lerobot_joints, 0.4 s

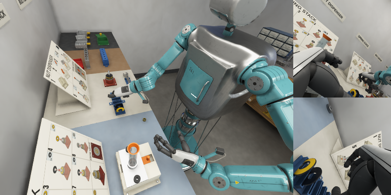R joints 41 4 -49 94 -26 -102 30, 537 -121 97, 13 -54 -83, 98 -3 17, 33, tips 15 13 109, 15 79 109, 6 43 74. L joints -1 68 -31 106 17 38 112, 393 224 155, 3 -100 -6, -98 -2 -21, 96, tips 15 12 123, 21 -106 124, 4 -106 125. Torso joints 346. Base. Camera 631 441 641, -32 -65 -69, -93 36 10
{"right_j1.pos": 41.2, "right_j2.pos": 3.5, "right_j3.pos": -49.3, "right_j4.pos": 94.1, "right_j5.pos": -26.5, "right_j6.pos": -101.8, "right_j7.pos": 30.3, "right_grip.pos": 34, "right_thumb_x.pos": 15.3, "right_thumb_y.pos": 13.5, "right_thumb_z.pos": 109.3, "right_index_x.pos": 15.4, "right_index_y.pos": 79.4, "right_index_z.pos": 109.4, "right_middle_x.pos": 6.1, "right_middle_y.pos": 43.5, "right_middle_z.pos": 74.0, "left_j1.pos": -0.7, "left_j2.pos": 68.3, "left_j3.pos": -31.1, "left_j4.pos": 106.2, "left_j5.pos": 17.1, "left_j6.pos": 37.7, "left_j7.pos": 112.1, "left_grip.pos": 100, "left_thumb_x.pos": 15.1, "left_thumb_y.pos": 11.9, "left_thumb_z.pos": 123.1, "left_index_x.pos": 21.2, "left_index_y.pos": -105.6, "left_index_z.pos": 124.3, "left_middle_x.pos": 4.1, "left_middle_y.pos": -106.2, "left_middle_z.pos": 125.3, "t1.pos": 346.3, "forward.pos": 0.0, "left.pos": 0.0, "turn_left.pos": 0.0}

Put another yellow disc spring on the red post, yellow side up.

{"right_j1.pos": 48.1, "right_j2.pos": -3.7, "right_j3.pos": -64.7, "right_j4.pos": 74.8, "right_j5.pos": -28.3, "right_j6.pos": -104.5, "right_j7.pos": 38.4, "right_grip.pos": 34, "right_thumb_x.pos": 15.2, "right_thumb_y.pos": 13.4, "right_thumb_z.pos": 109.3, "right_index_x.pos": 15.3, "right_index_y.pos": 79.3, "right_index_z.pos": 109.4, "right_middle_x.pos": 6.1, "right_middle_y.pos": 43.7, "right_middle_z.pos": 73.8, "left_j1.pos": -0.7, "left_j2.pos": 68.3, "left_j3.pos": -31.0, "left_j4.pos": 106.2, "left_j5.pos": 17.1, "left_j6.pos": 37.7, "left_j7.pos": 112.0, "left_grip.pos": 100, "left_thumb_x.pos": 15.1, "left_thumb_y.pos": 11.9, "left_thumb_z.pos": 123.1, "left_index_x.pos": 21.2, "left_index_y.pos": -105.6, "left_index_z.pos": 124.3, "left_middle_x.pos": 4.1, "left_middle_y.pos": -106.1, "left_middle_z.pos": 125.3, "t1.pos": 346.0, "forward.pos": 0.0, "left.pos": 0.0, "turn_left.pos": 0.0}
